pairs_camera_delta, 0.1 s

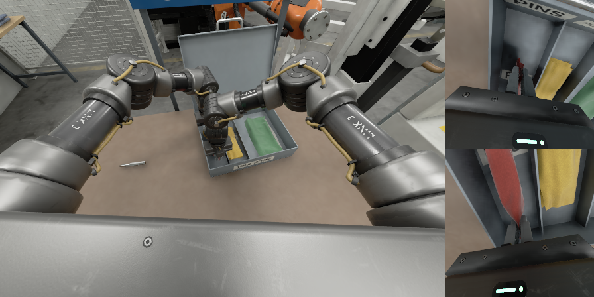R -20 40 696, 0 53 85, 96 -24 14, 6. L -69 -92 779, 0 53 85, 96 -23 15, 7. Base. Head 2 58. Camera 1492, 0 -53 -85

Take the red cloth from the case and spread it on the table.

R: position x=-2 y=-8 z=-14 rotation rx=+0.0 ry=-0.2 rz=+0.7 grip=+1 | L: position x=+2 y=-9 z=-14 | base forward=+0 left=+0 turn_left=+0.0 | head pan=+0.1 tilt=+0.0
